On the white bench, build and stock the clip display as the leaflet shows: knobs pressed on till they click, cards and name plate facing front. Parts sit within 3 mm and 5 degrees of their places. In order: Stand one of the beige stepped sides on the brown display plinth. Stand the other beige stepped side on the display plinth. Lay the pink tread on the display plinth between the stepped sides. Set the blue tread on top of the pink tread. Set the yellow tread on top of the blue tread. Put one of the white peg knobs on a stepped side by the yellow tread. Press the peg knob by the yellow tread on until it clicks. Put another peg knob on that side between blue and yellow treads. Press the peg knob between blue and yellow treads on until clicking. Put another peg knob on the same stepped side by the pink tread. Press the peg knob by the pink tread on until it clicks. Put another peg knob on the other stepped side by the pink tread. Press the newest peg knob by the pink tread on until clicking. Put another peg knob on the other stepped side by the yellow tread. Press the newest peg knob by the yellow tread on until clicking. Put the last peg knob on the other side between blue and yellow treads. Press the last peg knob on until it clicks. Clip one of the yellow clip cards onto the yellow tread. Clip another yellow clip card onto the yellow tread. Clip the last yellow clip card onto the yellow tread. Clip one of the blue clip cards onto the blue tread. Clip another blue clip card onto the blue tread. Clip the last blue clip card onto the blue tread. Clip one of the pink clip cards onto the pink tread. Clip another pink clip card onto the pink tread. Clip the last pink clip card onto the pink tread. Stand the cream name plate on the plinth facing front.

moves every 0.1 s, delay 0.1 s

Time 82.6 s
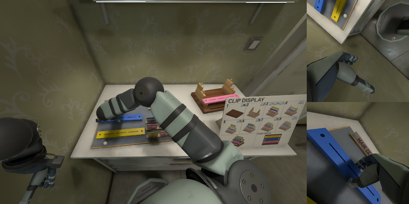C547 R445639346499600500491500600040t515511605i518564606m504563606r489576603e498549306 L422595250490555417527421445080t513510603i518411604m503410605r489410602e417510223 E474547

R502481500
R502486500
hold
R501497499
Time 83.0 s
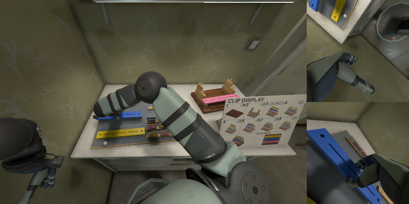C547 R445633347499600500491500600040t515511605i518564606m504563606r489576603e500545306 L422594250490555417527421445080t513510603i518411604m503410605r489410602e417510223 E474547

hold
hold
hold
R504485501
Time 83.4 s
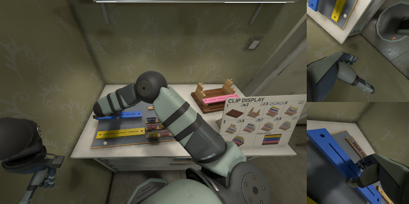C547 R445633346499600500491500600040t515511605i518564606m504563606r489576603e500545305 L422594250490555417527421445080t513510603i518411604m503410605r489410602e417510223 E474547

R508472503
R522469509499501500500
R537473516497501500500
R546479520496501499500
